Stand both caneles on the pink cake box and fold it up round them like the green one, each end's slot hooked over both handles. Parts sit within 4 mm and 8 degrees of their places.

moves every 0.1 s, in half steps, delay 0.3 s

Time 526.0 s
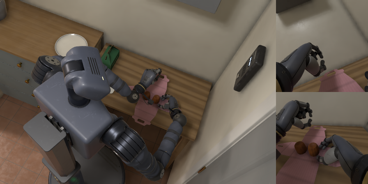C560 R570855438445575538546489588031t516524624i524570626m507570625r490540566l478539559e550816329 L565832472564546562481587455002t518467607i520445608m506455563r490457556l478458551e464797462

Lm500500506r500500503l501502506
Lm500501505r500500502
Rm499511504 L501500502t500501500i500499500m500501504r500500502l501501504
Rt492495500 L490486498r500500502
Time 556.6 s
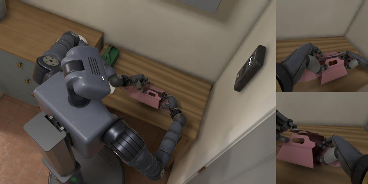C560 R570855439445575537546489588031t516524625i524571626m506571625r490540566l479539559e550816329 L546836449565571472461499408024t515480625i515426626m506457574r490460566l479461560e441780483

Rt494493500 L500502496498500501500t500504500i500493500
L500502496t500500501
L500502496t500501501i500494500
L500502496
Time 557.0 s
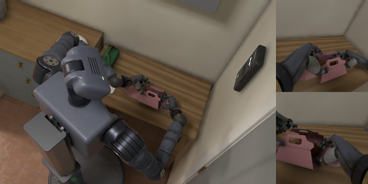C560 R570855439445575537546489588032t516524624i524571626m506571625r490540566l479539559e550816329 L545836448565570471461498408038t515490624i515417625m506457574r490460566l479461560e441780482

L500502496t500504500i500494500
L498502496i500496500
L498502496t500505500i500494500
L500502496503500501500
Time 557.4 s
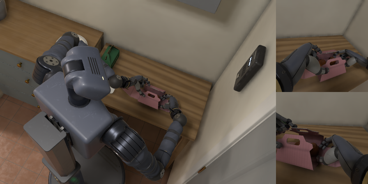C560 R570855439445575537546489588032t516524624i524571626m506571625r490540566l479539559e550816329 L545836447565570471461498408043t515492625i515410625m506457574r490460566l479461560e441781482

L500502494504500500500t500505499i500495499e506500500
L500504494504500498500t500504500e504502498
Rt493493500 L500504496t500506500i500496500e501504497
L498504496502500499500i500500501e501506497
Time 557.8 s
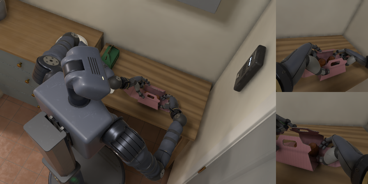C560 R570855439445575538546489588032t516524624i524571626m506571625r490540566l479539559e550816329 L544836445565571472461499408051t515496625i515404625m506457574r490460566l479461560e441781482

L498504494504500498500t500505500i500499501e501506497
L500504494504500498500
L500504496504500498500t500505500i500497500
L500504496506500498500
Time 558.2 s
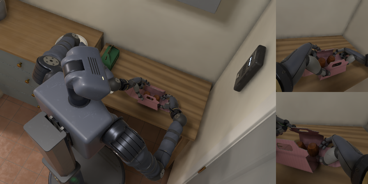C560 R570855439445575538546489588032t516523624i524571626m506570625r490540566l479539559e550817329 L543836444565571473461501408060t515503625i515400625m506457574r490460566l479461560e442782481

L500504494t500505499i500496499
L500504494504500498500
L500504496504500498500t500504499i500495498
Rm499505503 L499504498i500499499
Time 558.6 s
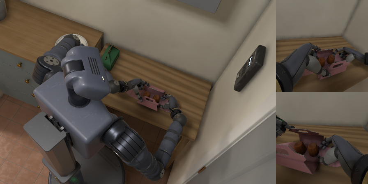C560 R570855439445575538546489588032t516523624i524571626m506570625r490540566l479539559e550817329 L543837443567571476461506408066t515508624i515397625m506457574r490460566l479461560e442784480

hold
Li500501501
L503502501
Rm499506502
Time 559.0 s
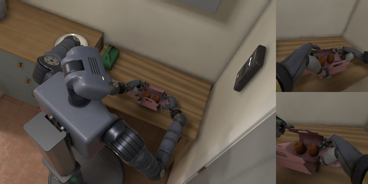C560 R570855439445575538546489588032t515523624i524571626m506570625r490540566l479539559e550817329 L542837442567570477461508408072t515512623i515393623m506457574r490460566l479461560e442785480

Rt494494501
hold
hold
Li500502500
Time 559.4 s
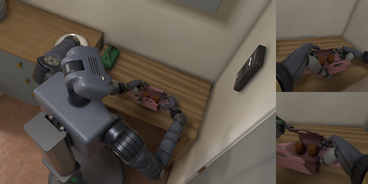C560 R570855439445575538546489588032t515523624i524571626m506570625r490540566l479539559e550817329 L542837442567570477461508408073t515513623i515394623m506457574r490460566l479461560e442785480

hold
hold
hold
Li500499500
hold
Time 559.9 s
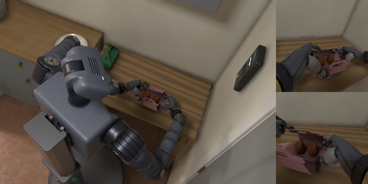C560 R570855439445575537546489588032t515524625i524571626m506571626r490540566l479539559e550816329 L542837442567570477461508408072t515513623i515395623m506457574r490460566l479461560e442785480

hold
hold
Rt495493500
hold
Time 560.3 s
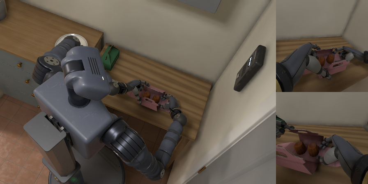C560 R570855439445575537546489588032t515524625i524571626m506571626r490540566l479539559e550816329 L542837442567570477461508408072t515513623i515394623m506457574r490460566l479461560e442785480

Li500501500
hold
Li500501500
hold
Li500500501
Rm500506501
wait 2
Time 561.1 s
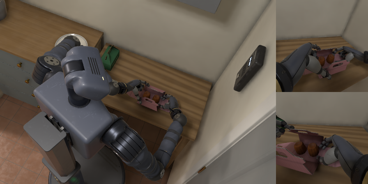C560 R570855439445575538546489588032t515523624i524571626m506570625r490540566l479539559e550816329 L542837442567570477461508408072t515513623i515394623m506457574r490460566l479461560e442785480

Rm499505502 L503502503t500497501i500504501
L507502506t500496501i500501500
L508500508498500501500t500495501
L506498508496500502500i500509502
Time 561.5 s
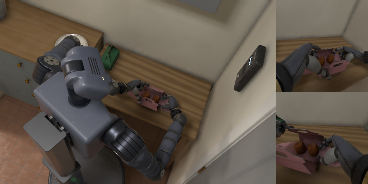C560 R570855439445575537546490588032t516524624i524571626m507571625r490540566l479539559e550816329 L543837442567570477461508408072t515513623i515394624m506457574r490460566l479461560e442785480

L506498508496500502500t500488503i500519504m500500498r500500498l500500498
L506500508496500502500t500480504i500527503m500500497r500500497
L504500509494500502500t500480503i500523501m500500497l501500497
Rm499504502 L504500509t500485501m500500497r500500497
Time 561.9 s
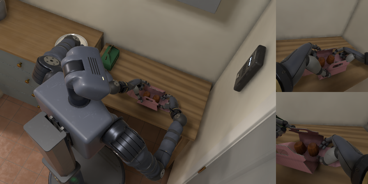C560 R570855439445575537546490588032t516524624i524571626m507571625r490540566l479539559e550816329 L543837443567570476461506408064t515507624i516399625m506457574r490460566l479461560e442785480

L505500507496500502500m500500497r500500497l501499497
L505500507496500502500t500491497i501510497l500500498
L504500509497500503500t500497497i500504498m500500499r499500500l501500500
L504500509t500504497i500493499m500500503r500500502l500500502
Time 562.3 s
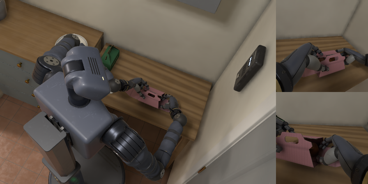C560 R570855439445575537546489588032t516523624i524571626m506571625r490540566l479539559e550816329 L544836444566570474461503408031t516487628i516425627m506457570r490460562l479461557e442783481

L504500509498500501500t499511499i499483501m500500505l500500503
L505502507496500502500t499502499i499493500m500500505r500500502l500500503
L505502507t499504500i499492500r500500502
L505502507t500501500r500500502l500500502
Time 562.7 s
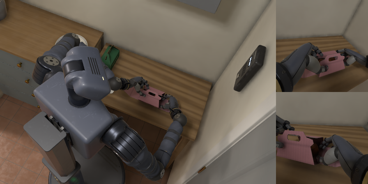C560 R570855439445575537546489588032t516523624i524571626m506571625r490540566l479539559e550816329 L545836445565571473461501408029t516485625i516425625m506457570r490460562l479460556e442782481

Rt494494501 Li500495500r500500502e503494503
hold
hold
Lt500494500i500504500
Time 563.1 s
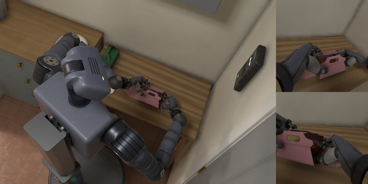C560 R570855439445575537546489588032t516523624i524571626m506571625r490540566l479539559e550816329 L545836447565571472461499408040t515490625i515414626m506457574r490460565l479461559e442782482

Lt500492500i500507500m500500498r500500498l500500498
Rm498504502 L503502503i500507500m500500497
L504502505t500493499i500507500r500500497l500500497
L502502506t500493499i500506499m500500497r500499498
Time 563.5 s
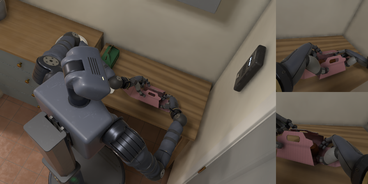C560 R570855439445575537546490588032t516524625i524571626m506571625r490540566l479539559e550816329 L545836447565571472461499408038t515489625i515415625m506457574r490460565l479460560e442781482

Rt495493500m499504502 L502502506t500493499i500507499
L504502505t500494499i501507499
L504502505t500494500
L503502503498500501500t500494500i501505500
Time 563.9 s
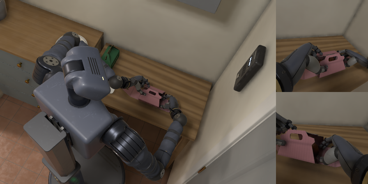C560 R570855439445575537546489588032t515523625i524571626m506571625r490540566l479539559e550816329 L545836447565571472461499408027t515481624i515422625m506457570r490460562l478460557e442781482

Lt500494500i500505500l500500499
Lt500494499i500505500r499500499
Lt499494499i500506499m500500499
Rm500504502 Lt499494499i500506499m500499498r500499498l501499498
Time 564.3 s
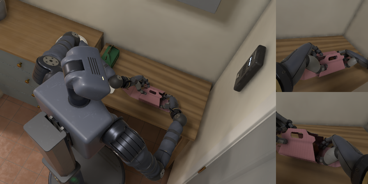C560 R570855439445575538546489588032t515523624i524571626m506570625r490540566l479539559e550817329 L545836448565571472461499408021t516477624i516426625m506457570r490459562l478460556e442781482

Lt499495499i500505499m500500497r500499498
Lt499497500i500503500m500499498r500499498
Rt495494500 Lt500498500i500501500m500500499
Lm500500501r500500501l500500501
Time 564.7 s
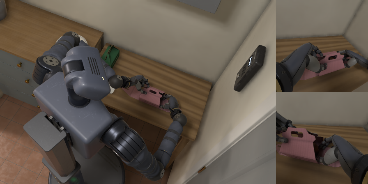C560 R570855439445575538546489588032t515523624i524571626m506570625r490540566l479539559e550817329 L545836448565571472461499408017t516474624i515429625m506456568r490459561l479460555e442780482

L502504504502500499500t500495499i501505499
Li500505499m500500502
Rt495495501m499505502 L503506503t499494499i500506499
L504506505502500499500r500501501
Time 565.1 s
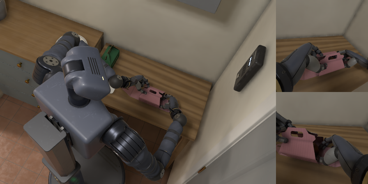C560 R570855439445575538546489588032t516523624i524571626m507570625r490540566l479539559e550817329 L545836448565571472461499408017t516474624i515429625m506456567r490458560l479459554e442780482

Lt499495499
L502506506t499495499i500504500
hold
L504506505502500499500t500496499i501504499
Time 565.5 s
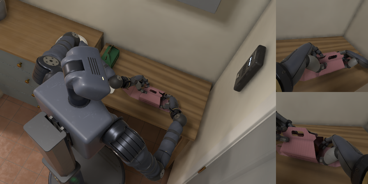C560 R570855439445575538546489588032t516524624i524571626m506571626r490540566l479539559e550817329 L546836448565571473461501408013t516472624i515431625m506456569r490459561l479459555e442781482

Rm499504501 L504508505
Ll500501501
Rt495494500
hold
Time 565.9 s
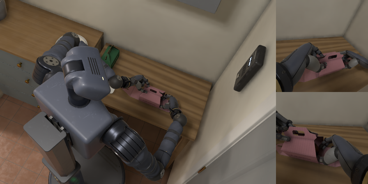C560 R570855439445575537546489588032t516524624i524571626m506571625r490540566l479539559e550816329 L546836449566570474461502408011t516471624i516433625m507456569r490459561l479460555e442781482

hold
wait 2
L503500503499500503500i500502500m500500501
L503496503t499501500i499500500m500501503r500500502l501500501
Rm499503502 L503494503t499506501i499497501m500501504l501501502
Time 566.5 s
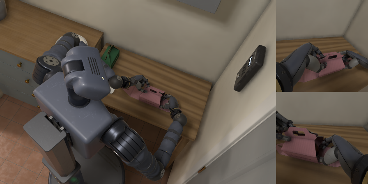C560 R570855439445575537546490588032t516524624i524571626m506571625r490540566l479539559e550816329 L546837449566570473461502408011t516470623i516433624m507456569r490459562l478460556e441781482

L503494503t499500500i499499500m500500504r500500504l501500503
Lt500493499i501505499m500500501r500500501l500500501
Lm500499499r500500499l500499499
Lm500500497
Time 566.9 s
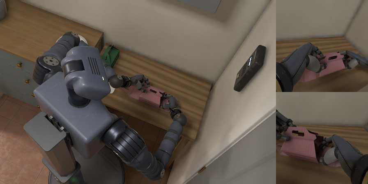C560 R570855439445575537546489588032t516523624i524571626m506571625r490540566l479539559e550816329 L546836449565571473461501408015t516474624i515431625m507457572r490459563l479461557e442781482

Lt500494499i500505500r500500498l500500498
L503504501t500493498i500505499m500500497r500500497l500500498
Li500505499m500500497l501499498
L502504504t500493499i500505499m500500497r500500497l501499498
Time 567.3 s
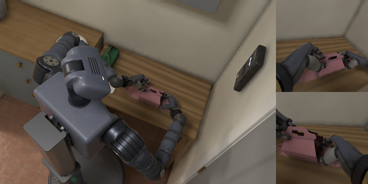C560 R570855439445575537546489588032t516523624i524571626m506570625r490540566l479539559e550817329 L546835449565571473461501408010t516470624i516434624m507456571r490459563l479460557e442780482

L502506504m500500497r500500497l501499498
Lm500500497l500500498
Rm498504502 Lt501492498i501506499m500500497r500499497l500500498
Rt494495501 L503504501t501490497i501507498l500500498
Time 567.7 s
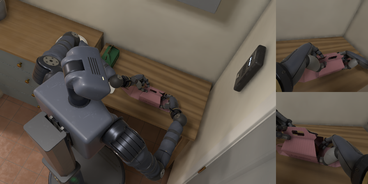C560 R570855439445575537546489588032t516523624i524571626m506570625r490540566l479539559e550816329 L546836449565571473461501408007t516468624i516437624m507456567r490459560l479460554e442781482

Lt501488496i501509497m500499498l500499498
Rt495495501m499504502 Lt500495498i500502499r499499499
hold
Lt500496499i500501500m500499499r499499499
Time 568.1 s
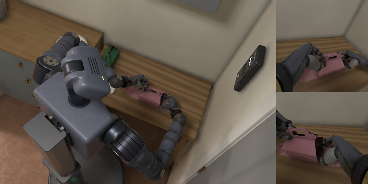C560 R570855439445575537546489588032t515523624i524571626m506570625r490540566l479539559e550816329 L546836449565571473461501408002t516465623i516439624m507456564r490459557l479459552e442781482

Lt500496499r500499499
hold
Rt495494500 Lt500493498i501505499
L502504504502500499500t500495499i500503500
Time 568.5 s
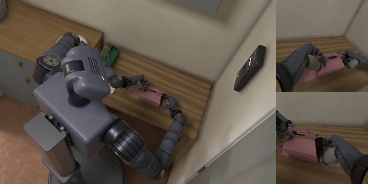C560 R570855439445575537545489588032t515524625i524571626m506571625r490540566l479539559e550816329 L546836449565571473461501408002t516464623i516439624m507455563r490458556l478458551e442781482

L501504502504500498500
L503504501506498498500t500494498i500503499e504502498
Rm500504502 L503504501506500498500t500491497i501506498
L503504501504500498500t500490497i501508497
L503504503502500499500t500488496i501509497
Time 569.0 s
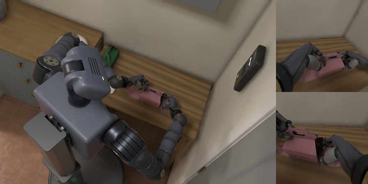C560 R570855439445575537545489588032t515524625i524571626m506570625r490540566l479539559e550816329 L546836449566571474461503408002t517464623i516440624m507455562r490457556l478458551e441781482

Rt495494500 L503504503502500499500t500487496i501510497
Lt501487495i502509497
Rm499504502 Lt500492497i501506498
Rm499504501 Lt500490496i501508497
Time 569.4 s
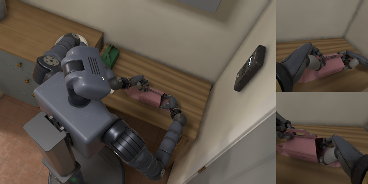C560 R570855439445575537546489588032t516523625i524571626m507570625r490540566l479539559e550816329 L546836449567571477461506408000t516461623i516444623m507455562r490457556l478458551e442782481

Li501509496
Rt495494500 Lt501487495i502511496
R497516497
R497504497t495493500
R498490496 Lt500486495
R507478495 Li501511496
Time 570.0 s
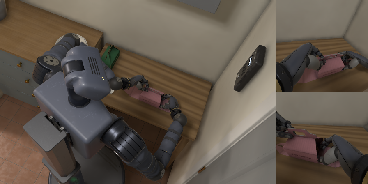C560 R570855439445575537546490588032t516524624i524571626m507571625r490540566l479539559e550816329 L546837449567570477461507408000t517459622i517445623m507455562r490457556l478458551e442782481

R518468492m500499500
R539462484499500498500t502501500m501497499 Lt501486495i502513495
R555462477498500494500t504502500i500503500m501500499
R552476480491500484500
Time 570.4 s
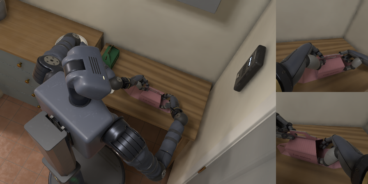C560 R571852438445575536545491589040t511518624i524571626m506574626r490540566l479539559e551816328 L546837449567571477461507408000t516458622i517445623m507455562r490457556l478458551e442782481

R540494486484498476500t502499500i500505500m500505500
R528502490482498473500
R525506492481498471500t501497500i500504500m500504500
R523508493481500471500t501497500i500504500m500503500
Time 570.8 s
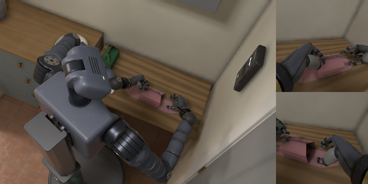C560 R582846433452581532544491589039t514519624i524573626m507573625r490540566l479539559e557812326 L546837449567571477461507408000t517458623i517445624m507455562r490457556l478458551e442782481

R521508493482500473500t500497500m500503500
R523508493481498471500t500495500i500504500m500504500
R523508493481498471500t500497500
R521508493482498473500t500495500i500505500m500505500
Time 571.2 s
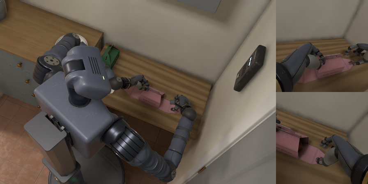C560 R588847431470594519542495590047t515516624i524578626m507578626r490540566l479539559e562809326 L546837449567571477461507408000t517458623i517445624m507455562r490457556l478458551e442782481

R522506495485500474500t500497500i500503500m500503500
R516506496488500481500t500496500i500504500m500504500
R509504496492498486500
R506504498
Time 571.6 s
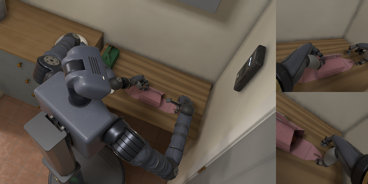C560 R594849429491599506540499591056t515511624i524583626m507583626r490540566l479539559e564808328 L546837449567571477461507408000t517458623i517445624m507455562r490457556l478458551e442782481

hold
hold
hold
Rt500499500i499501500m500499500
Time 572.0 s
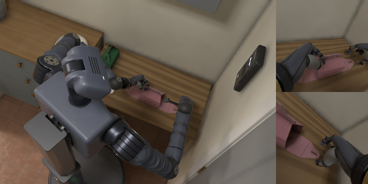C560 R596850428500600500540500592062t515509624i524585626m507586626r490540566l479539559e565807329 L546837449567571477461507408000t517458623i517445624m507455562r490457556l478458551e442782481

Rt500495501i498506501m499488496
Rt500488500i495513500m498470481
Rt500483499i494517498m499463463
Rt500484498i493514497m501471460
Rm501486471
Ri498503499
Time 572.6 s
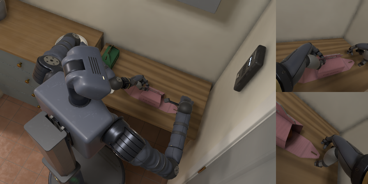C560 R596850428500600501540500592064t515501625i521595626m505564615r490540566l479539559e565807329 L546837449567571477461507408000t517458623i517445624m507455562r490457556l478458551e442782481

Rm500498493
Rm500500495
hold
hold
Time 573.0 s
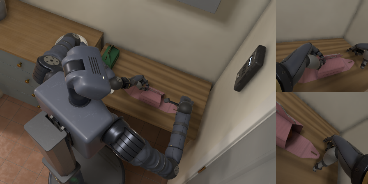C560 R596850428500600501540500592071t515488623i515606623m506543579r490540566l479539559e565807329 L546837449567571477461507408000t517458623i517445624m507455562r490457556l478458551e442782481

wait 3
R500504500t500503501i500497501 L499502498496500502500
R500506500497502499500t500505502i499495502 L499502498493500503500
R499508498 L500502500493500503500
R499508498t500506501i500494501 L500502500493500503500
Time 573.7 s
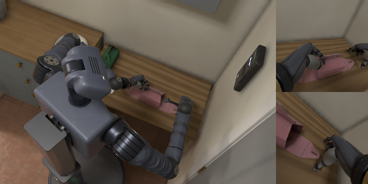C560 R596850428500600501540499592072t515488623i515606624m506543575r490540566l479539559e565807329 L546837449567571477461507408000t517458623i517445624m507455562r490457556l478458551e442782481

R501508497t500510502i500489502m500500499 L502500499493500505500
R501506497t500503500i500498500m501500500 L501500497493500505500t502485494i502514494
R500508500t500502500i500499500 L499500498493500503500t502488496i501511496
R500508500502502499500t500508501i500492501m500500498r500500499l500500499 L500500500493500503500t502486495i501512495
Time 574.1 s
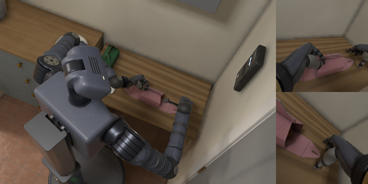C560 R596852428500600499541500591061t515494625i515598626m506543575r490540566l479539559e564808329 L546837449565571473461500408000t516458623i517445624m507455562r490457556l478458551e442781482

R499506498t500500499i500499499m499500500r500500501l500500501 Lt502488495i501511496
R499506498t500501499i500498499 Lt503486494i502512495
R499508498t500499499i500501499m500500501r500500501 Lt503485493i502513494
R497508499t500503499i500496497
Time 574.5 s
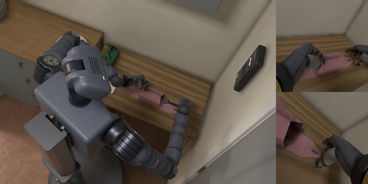C560 R596853427500600500541500591051t515501626i515591627m506543573r490540565l478539559e564808329 L546837449564571470462495408000t516458623i516445624m507455562r490457556l478458551e442780482

R498508501500502500500t500505498i500495495 Lt503485494
R500506500t500505497i500494493 L500502500
R499506498t500505493i500496493
R499508498t500504493i500496492
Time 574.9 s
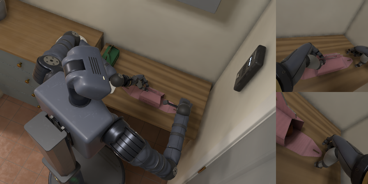C560 R596855427500600500541500591049t515502624i515589624m506543574r490540566l478539560e563809328 L546837449563571470462495408000t516458623i516446623m507455562r490457556l478458551e442780483

R499508498i500496492
R500508500t500505491i501496493
R500508500500502500500t500505491i501496494
R500508500t501505493
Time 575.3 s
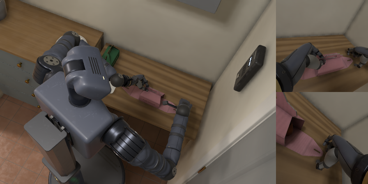C560 R596857427500600500542500591039t515509617i515582615m506543574r490540566l478539560e562809328 L546837449564571470462495408000t516458623i516446623m507455562r490457556l478458551e442780482

R499508498t500502500i500498499l501500499
R499512498t500509499i501491498m500500498r500500498l501500498
R500514500t500504499i500497499m500501500r500500499l500500499
R500514500t501508497i501493498m500500497r500500497l500500498
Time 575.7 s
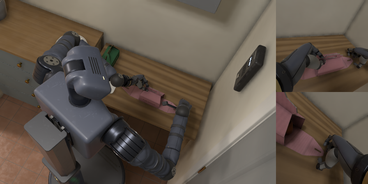C560 R596858426500600500543500590031t516514608i516578607m506543574r490540566l478539560e562810328 L546837449564571470462495408000t516458623i516446623m507455562r490457556l478458551e442780482

Rt501497498i499505501m500500501r500500501l500500501
R500508500
Rt501495500m500500502
Rt501495500
